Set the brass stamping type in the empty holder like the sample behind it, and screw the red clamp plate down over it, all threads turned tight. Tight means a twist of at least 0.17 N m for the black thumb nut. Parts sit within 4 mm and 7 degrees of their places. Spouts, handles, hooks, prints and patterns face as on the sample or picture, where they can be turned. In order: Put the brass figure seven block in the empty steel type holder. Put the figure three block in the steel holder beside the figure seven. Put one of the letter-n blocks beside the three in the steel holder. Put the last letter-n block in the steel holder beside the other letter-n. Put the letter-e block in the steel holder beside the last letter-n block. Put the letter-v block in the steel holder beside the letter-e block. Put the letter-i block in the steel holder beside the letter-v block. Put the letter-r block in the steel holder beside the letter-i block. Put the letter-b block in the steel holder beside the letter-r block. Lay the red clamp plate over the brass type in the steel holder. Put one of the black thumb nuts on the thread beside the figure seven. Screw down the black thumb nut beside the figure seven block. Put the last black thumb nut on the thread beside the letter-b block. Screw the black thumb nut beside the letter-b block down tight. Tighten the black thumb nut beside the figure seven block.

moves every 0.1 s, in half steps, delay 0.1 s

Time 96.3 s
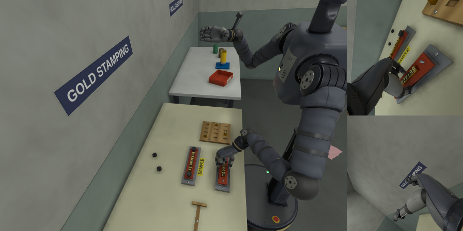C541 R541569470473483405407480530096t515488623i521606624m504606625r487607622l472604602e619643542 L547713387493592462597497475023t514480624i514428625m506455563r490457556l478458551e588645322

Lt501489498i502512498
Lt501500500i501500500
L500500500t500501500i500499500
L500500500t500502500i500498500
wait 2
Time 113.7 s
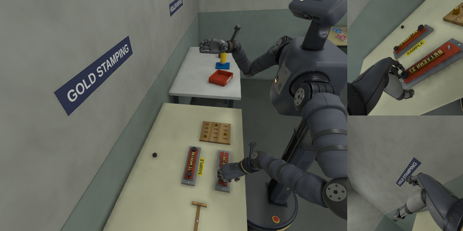C541 R541585470473483405407480530096t515488623i521606624m504606625r487607622l472604602e619658542 L548708367500600500597500476042t515491624i514412625m507456574r490460566l478461560e591614296

L532500496i502504500
L526504480i501506500
L516506470i500507500
L501508462i499508500
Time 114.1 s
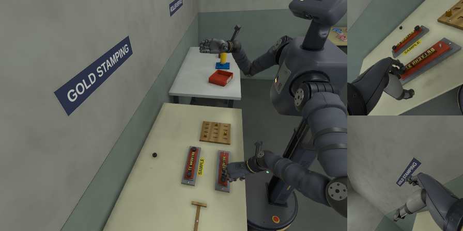C541 R541584471473483405407480530096t515488623i521606624m504606625r487607622l472604602e619658542 L554707367500600501597500475042t515491624i519410625m507456574r490460566l478461560e591612296

L485508460i497506500
L474508466i497500501
L466506484i497497501
L464502503i497493501
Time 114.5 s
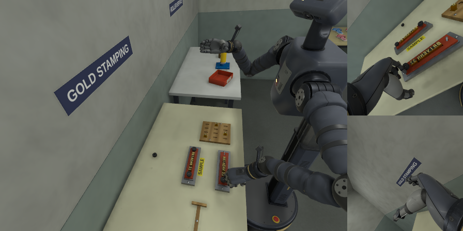C541 R541584470473483405407480530096t515488623i521606624m504606625r487607622l472604602e619658542 L552708360500600500597500475035t515491624i516425625m507456574r490460566l478461560e592607295

L470500520i497490500
L480500532i499489500
L486498534i501491500
L484498522
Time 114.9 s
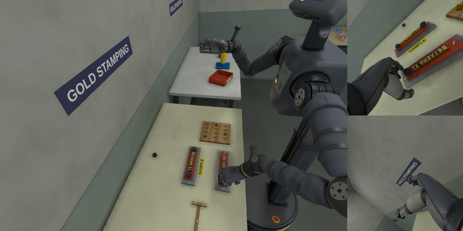C541 R541584470473483405407480530096t515488623i521606624m504606625r487607622l472604602e619658542 L547709363500600500597500476040t515490624i512414625m507456574r490460566l478461560e591611296

L486498508i502500500
Li501503500
hold
Li500502500
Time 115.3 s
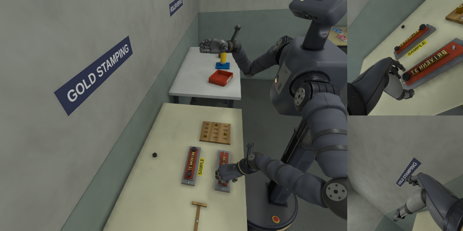C541 R541584470473483405407480530096t515488623i521606624m504606625r487607622l472604602e619658542 L545709365500600500597500476041t515491624i515414625m507456574r490460566l478461560e590614296

L498500500
L504500500i500501500
L512500498
L518498502
L520494514
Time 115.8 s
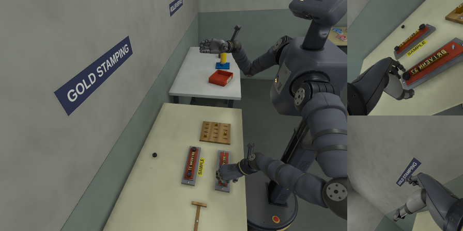C541 R541584470473483405407480530096t515488623i521606624m504606625r487607622l472604602e619658542 L546709365500600500597500476040t515491624i515416626m507456574r490460566l478461560e591614296

L524494520
L532496512
L536500497i501505500
L530504482i501507500
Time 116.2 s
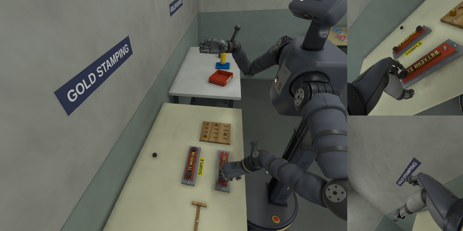C541 R540585470473483405407480530096t515488623i521606624m504606625r487607622l472604602e619658542 L550708368500600500597500476042t515491624i515411625m507456574r490460566l478461560e591614296

L518506470i500508500
L501508460i498507500
L485508462i498503500
L474506474i497498500
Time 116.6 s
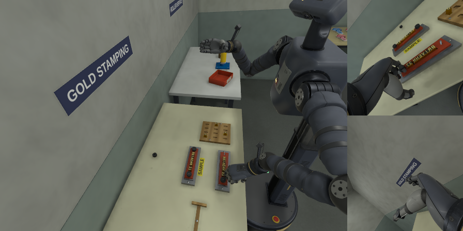C541 R541584471473483405407480530096t515488623i521606624m504606625r487607622l472604602e619658542 L555708363500600500597500475037t515491624i517421625m507456574r490460566l478461560e592609295

L468502488i498496500
L466500504i498492500
L472500518i499491500
L482500530i500490500
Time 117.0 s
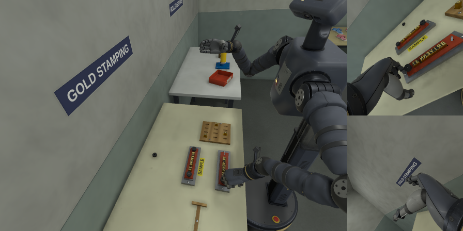C541 R541584470473483405407480530096t515488623i521606624m504606625r487607622l472604602e619658542 L550709360500600500597500476035t515490624i514424625m507456574r490460566l478461560e591608295

L497500538i501493500
L509500542i502496500
R502500502 L502500534i502499500
L484500518i502502500
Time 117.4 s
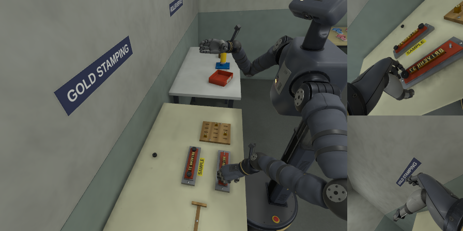C541 R541585470473483405407480530096t515488623i521606624m504606625r487607622l472604602e619658542 L547709367500600500597500476041t515491624i514412625m507456574r490460566l478461560e591615296

L472500490i501503500
L475502456i500503500
L495500444
L523498458
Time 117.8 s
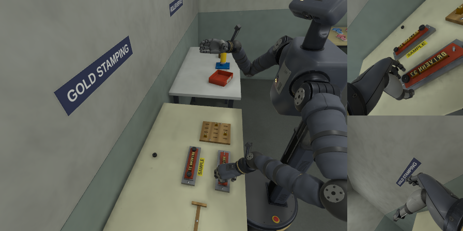C541 R541585470473483405407480530096t515488623i521606624m504606625r487607622l472604602e619658542 L543709365500600500597500476040t515491624i515415625m507456574r490460566l478461560e590615296

L534500498
L523500548
L499500562e490558512
L485500546i502505501
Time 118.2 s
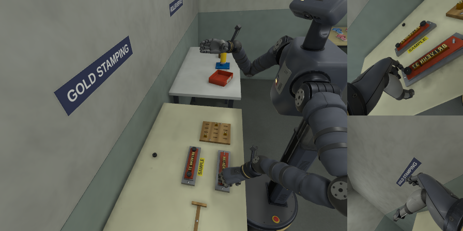C541 R541584470473483405407480530096t515488623i521606624m504606625r487607622l472604602e619658542 L548709363500600499597500476042t515491624i513411625m507456574r490460566l478461560e591613296

L474498500i501504501
L477500458i500501500
L495500444
L523500458
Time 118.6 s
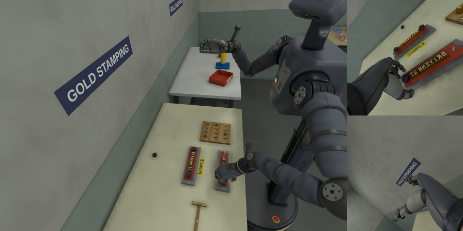C541 R541585471473483405407480530096t515488623i521606624m504606625r487607622l472604602e619658542 L543709365500600499597500476039t515491624i515417626m507456574r490460566l478461560e590614297

L532500498
L521500550
L499500562
L485500544
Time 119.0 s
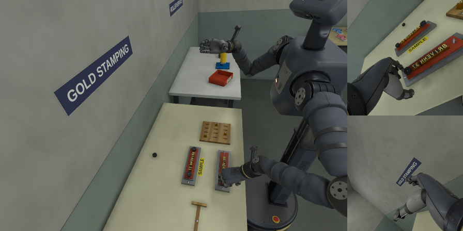C541 R541584470473483405407480530096t515488623i521606624m504606625r487607622l472604602e619658542 L548709361500600499597500476040t515490624i514415625m507456574r490460566l478461560e591613296

L476498502i502503501
L477498460
L495500444
L521500456
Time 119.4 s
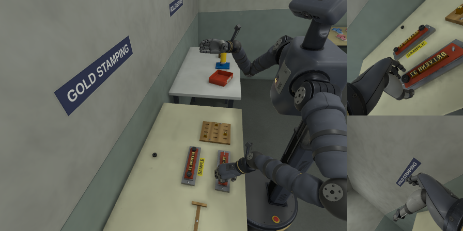C541 R541585471473483405407480530096t515488623i521606624m504606625r487607622l472604602e619658542 L543709365500600499597500476039t515491624i515416626m507456574r490460566l478461560e590614297

L532500498
L523500550
L501500562
L485498548i503503500
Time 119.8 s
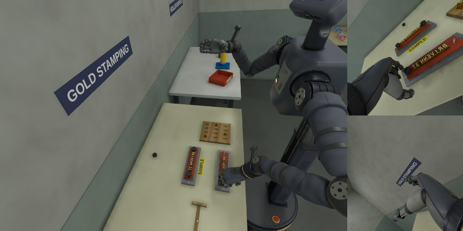C541 R541584470473483405407480530096t515488623i521606624m504606625r487607622l472604602e619658542 L547709363500600499597500477041t515491624i512413625m507456574r490460566l478461560e591612296

L474498502
L477500460
L495500444
L521500456
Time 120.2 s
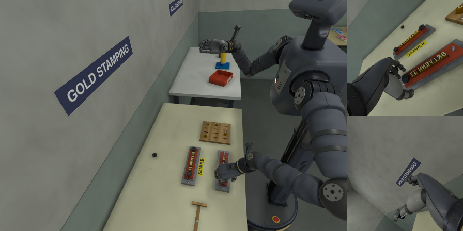C541 R541585471473483405407480530096t515488623i521606624m504606625r487607622l472604602e619658542 L543709365500600499597500476039t515491624i515416625m507456574r490460566l478461560e590615297

L532500498
L521498550
L501500562
L485498548
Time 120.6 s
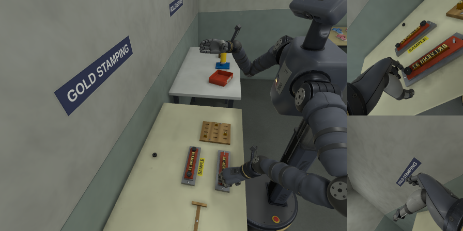C541 R541584470473483405407480530096t515488623i521606624m504606625r487607622l472604602e619658542 L547709363500600499597500477040t515491624i512414625m507456574r490460566l478461560e591612296

L476498508
L477498462
L495500444
L523500454
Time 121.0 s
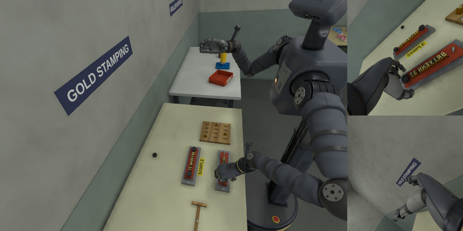C541 R541585471473483405407480530096t515488623i521606624m504606625r487607622l472604602e619658542 L543709365500600499597500476039t515491624i515416625m507456574r490460566l478461560e590615297

L532500496
L521500550
L499500564
L485498552
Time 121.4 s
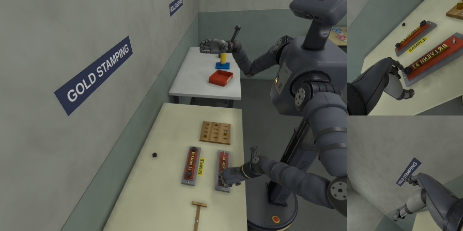C541 R541584470473483405407480530096t515488623i521606624m504606625r487607622l472604602e619658542 L547709361500600499597500476040t515491624i514415625m507456574r490460566l478461560e591612296

L478498506
L477498460
L495500444
L521500456
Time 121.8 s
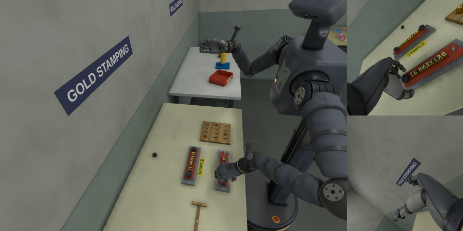C541 R541585471473483405407480530096t515488623i521606624m504606625r487607622l472604602e619658542 L543709365500600499597500476039t515491624i515416625m507456574r490460566l478461560e590615297

L532500496
L521500548
L501500564
L485498552
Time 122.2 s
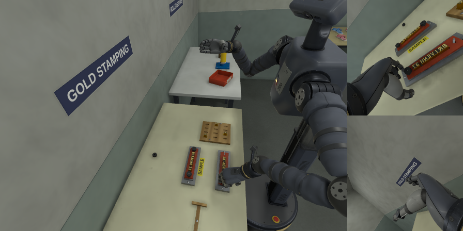C541 R541584470473483405407480530096t515488623i521606624m504606625r487607622l472604602e619658542 L547709363500600499597500477040t515491624i512415625m507456574r490460566l478461560e591612296

L480498516
L486498482
L494500474
L498502484
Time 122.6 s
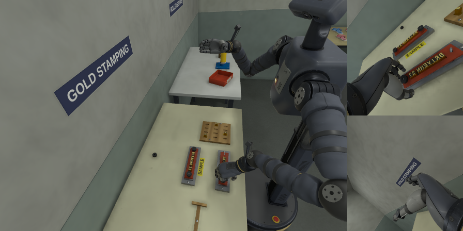C541 R541585471473483405407480530096t515488623i521606624m504606625r487607622l472604602e619658542 L544709367500600499597500476039t515491624i515416625m507456574r490460566l478461560e590617297

hold
hold
hold
hold
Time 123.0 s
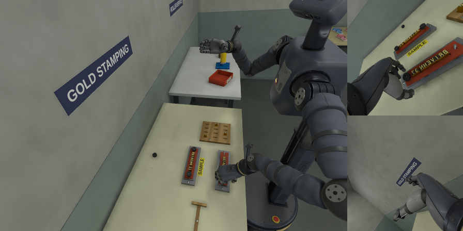C541 R541585470473483405407480530096t515488623i521606624m504606625r487607622l472604602e619658542 L544709365500600500597500476039t515491624i515416625m507456574r490460566l478461560e590615297

L500486500t500496500i500504500
L494474502t500491500i500505500
L470472516498502500500t500496500i500505500
L444476533496504500500t500497500i500505500
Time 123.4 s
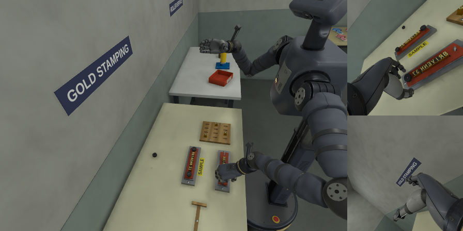C541 R541584470473483405407480530096t515488623i521606624m504606625r487607622l472604602e619658542 L544707365500600500597500476036t515489624i515418625m507456574r490460566l478461560e590613296

L425484545494508502500t500497500i500505500e470554520
L411492549492512504500
L405496553490514504500i500503500
L407500553488516504500t500493499i500508499m500500498r500499498l501499498
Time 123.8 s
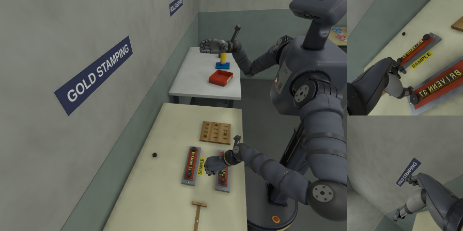C541 R541584470473483405407480530096t515488623i521606624m504606625r487607622l472604602e619658542 L531703373499600496596500471028t515483624i515425625m507456574r490460566l478461560e584624301

L407500555488518506500t500499500i500499500m500500501r499500500l501500500
L407498555486518506500i500497500r500500501
L407498553486518508500l500500501e437536565
L409500553486520508500e437526565
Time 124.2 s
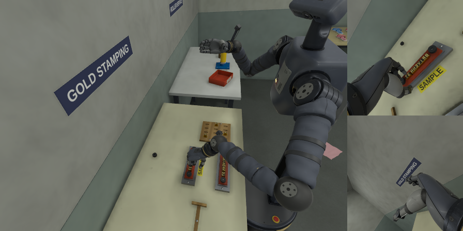C541 R541584470473483405407480530096t515488623i521606624m504606625r487607622l472604602e619658542 L510703384495599488592500460022t515479624i515428625m507456574r490460565l479461559e572638313

L409500553486520508500e439520569
L409500553488518510500
L409500553488518510500
L409500553488518510500
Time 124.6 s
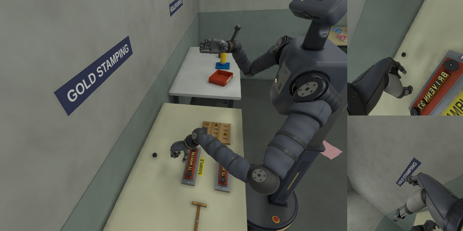C541 R541584470473483405407480530096t515488623i521606624m504606625r487607622l472604602e619658542 L486703397486597478584499446025t515481624i515425625m507456575r490460566l479461560e558642328

L407500553490518510500
L409502551492516508500
L413506547492512508500
L421510543494510508500
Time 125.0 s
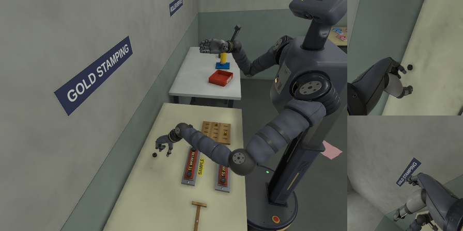C541 R541585470473483405407480530096t515488623i521606624m504606625r487607622l472604602e619658542 L468703407478594473577499436025t515481624i515425625m507456575r490460566l479461560e547643347

L444516531496508506500
L468520516498504504500
L488516504
hold
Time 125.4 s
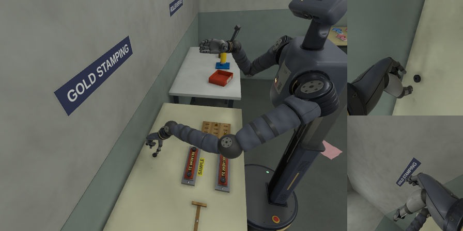C541 R541585471473483405407480530096t515488623i521606624m504606625r487607622l472604602e619658542 L453705415473592470572499431025t515481624i515425625m507456575r490460566l479461560e541642362

hold
hold
L500514500
L500528500
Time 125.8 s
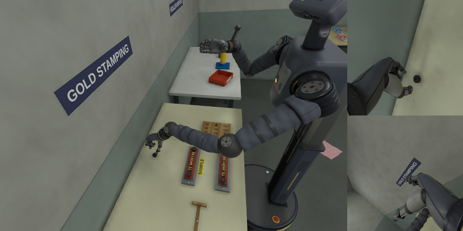C541 R541585470473483405407480530096t515488623i521606624m504606625r487607622l472604602e619658542 L452707415472591470572500431025t515481624i515425625m507456575r490460566l479461560e541642363

L502540500
L502544500e502508520
L502536500
L498522500
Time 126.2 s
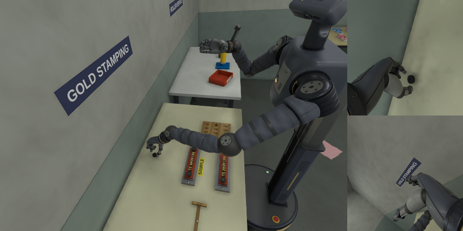C541 R541585470473483405407480530096t515488623i521606624m504606625r487607622l472604602e619658542 L452715415472591470572499431025t515481624i515425625m507456575r490460566l479461560e542644366

L500512500
hold
hold
hold
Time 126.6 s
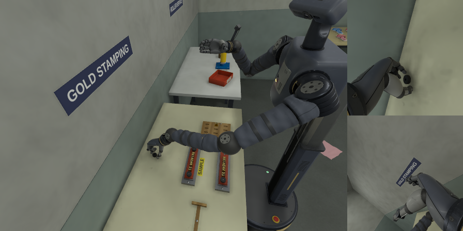C541 R541585470473483405407480530096t515488623i521606624m504606625r487607622l472604602e619658542 L452718415472591470572500431025t515481624i515425625m507456575r490460566l479461560e542645368

Lt500494500i500504500
hold
Lt500495500i500504500
Lt500496500i500504500
Lt500496500i500504500
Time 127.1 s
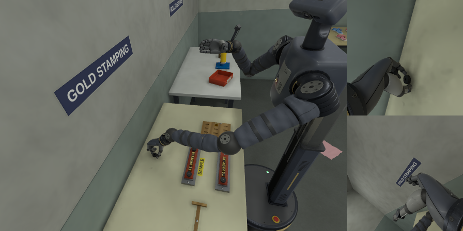C541 R541585470473483405407480530096t515488623i521606624m504606625r487607622l472604602e619658542 L452718415472591471572500431018t515475624i515429625m507456575r490460566l479461560e542645368

Lt500496500i500504500
Lt500496500i500504500
Lt500499500i500501500
Lt500496499i500504499m500500499r500500499l500500499
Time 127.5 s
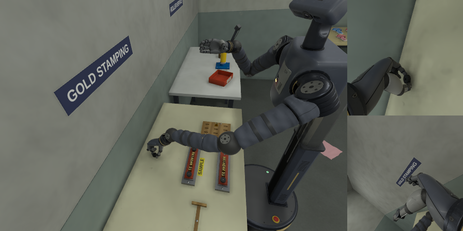C541 R541585470473483405407480530096t515488623i521606624m504606625r487607622l472604602e619658542 L452718415472591471572500431013t515472625i515432626m507456575r490460566l479461560e542645368

Lt501491498i501509498m500500497r500500497l500500497
Lt501489497i501511497
Lm500500497r500500497l501500497
L502492500t501488497i502511497m500500497r500500497
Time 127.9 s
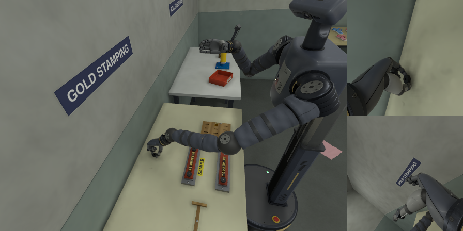C541 R541585470473483405407480530096t515488623i521606624m504606625r487607622l472604602e619658542 L452718415472591470572500431011t515471624i515434625m507456572r491460564l479461557e542645368

L502480500m500500497l501499498
L506458500500498500500i501511497m500500497r500500497l500499498
L518434500500496500500m500500497l500500498
L544432495500492500500m500500497r499500497l500500498
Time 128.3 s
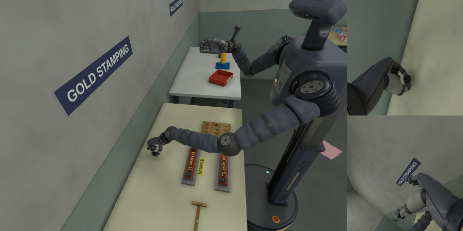C541 R541585470473483405407480530096t515488623i521606624m504606625r487607622l472604602e619658542 L453713415472591470572500431011t515471624i516434625m507456569r491460560l479460555e542644365

L576452491500488500500
L598476491500486498500m500500497r500499498l500499498
L608492490500484498500e531516444
L610500490498484500500e531516452
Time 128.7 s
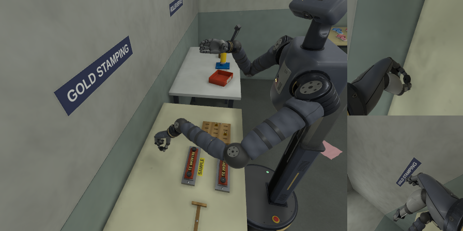C541 R541585470473483405407480530096t515488623i521606624m504606625r487607622l472604602e619658542 L464702414474591469577500436011t515471624i515434625m507456566r490460558l479460553e546645350

L610504490498482498500m500499499r499499499l500499499
L610504490500482498500
L610504490500482498500
L610504490498480498500r500498499
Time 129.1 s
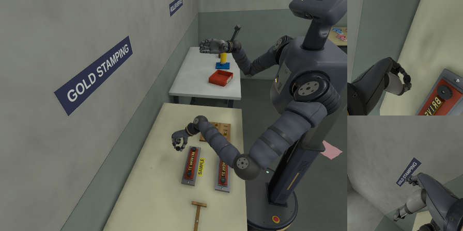C541 R541585470473483405407480530096t515488623i521606624m504606625r487607622l472604602e619658542 L488702412478591466584500446011t515471624i515434625m507455563r490459557l478459551e554649341

L610502490498480498500e528522490
L610502490500482498500e528522492
L608504490500482498500e530528496
L610504490498482498500e532532502
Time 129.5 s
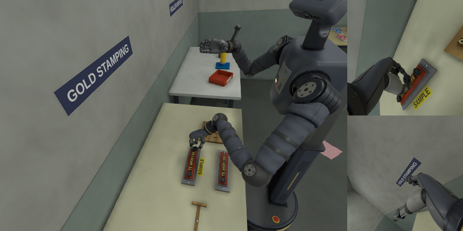C541 R541585470473483405407480530096t515488623i521606624m504606625r487607622l472604602e619658542 L515701410484592463592500460011t515471624i515434625m507455563r490457556l478458551e561654338

L610504490498484498500e534532506
L608504490498486500500e536532505
L602506493498488500500e536532507
L584512495498492498500e532526508
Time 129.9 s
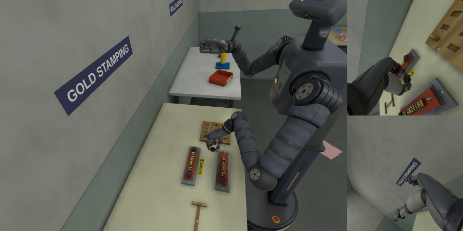C541 R541584470473483405407480530096t515488623i521606624m504606625r487607622l472604602e619658542 L538702407488591461596501471011t515471624i515434625m507455563r490457556l478458551e568660338

L556518495500494498500e524518506
L528516498
L510508500
hold
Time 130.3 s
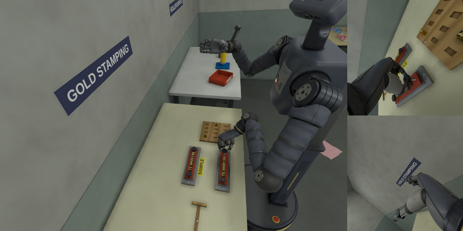C541 R541585470473483405407480530096t515488623i521606624m504606625r487607622l472604602e619658542 L552705406490592461597500476011t515471624i515434625m507455563r490457556l478458551e574664339

hold
Lt500488497
L500504500
L500508500
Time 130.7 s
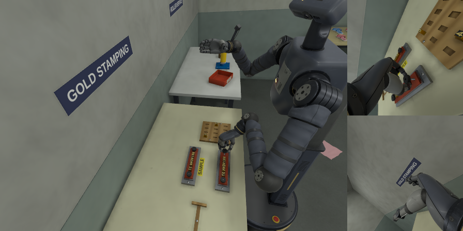C541 R541585470473483405407480530096t515488623i521606624m504606625r487607622l472604602e619658542 L552705407490591461597500476011t515471624i515434625m507455563r490457556l478458551e574665339

L502512498
L502514498
L500514500498500500500
L500514500
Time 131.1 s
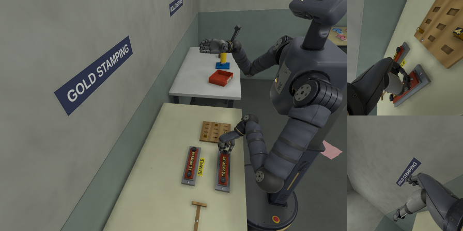C541 R541585470473483405407480530096t515488623i521606624m504606625r487607622l472604602e619658542 L552708406491591461597500476011t514471624i515434625m507455563r490457556l478458551e575665338

L500510500
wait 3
Lt500494499i501506499
Lt500501500i500501500
Lt500501500i500499500
Lt500503500i500497500
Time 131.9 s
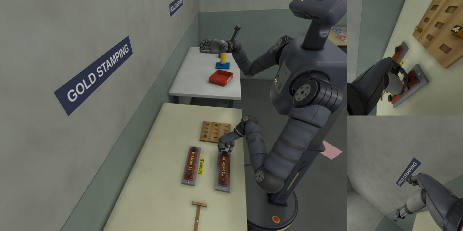C541 R541585470473483405407480530096t515488623i521606624m504606625r487607622l472604602e619658542 L552709406490591460597500476013t514472625i515433625m507455563r490457556l478458551e575665339

Lt500503500i500496500
Lt500509500i500492500m500501503r500501502l500501501
Lt500516500i500485500m500501506r500504503l501502505
Li500488500m500502507r500501505l500501504
